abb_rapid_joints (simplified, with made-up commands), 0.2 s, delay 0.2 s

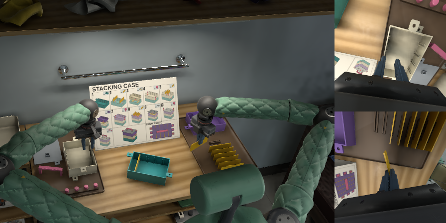R joints 115 49 -107 120 -75 84 -47, 652 -181 109, 0 -1 -100, -91 -42 0, 2. L joints 124 54 -123 110 106 -80 50, 729 316 95, 0 0 -100, -3 100 0, 25. Torso joints 444. Camera -627 538 1455, 71 -30 -64, -30 -95 11
T_ROB_R: MoveAbsJ [115.2,48.9,-107.3,120.0,-75.4,84.0,-47.3], v10, fine, tool0;
T_ROB_R: g_MoveTo 1.8;
T_ROB_L: MoveAbsJ [123.7,54.1,-122.5,109.7,106.4,-79.6,50.3], v10, fine, tool0;
T_ROB_L: g_MoveTo 25.0;
Set_torso [444.1];

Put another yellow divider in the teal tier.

T_ROB_R: MoveAbsJ [113.9,39.0,-103.4,121.8,-73.6,82.2,-55.7], v400, fine, tool0;
T_ROB_R: g_MoveTo 0.0;
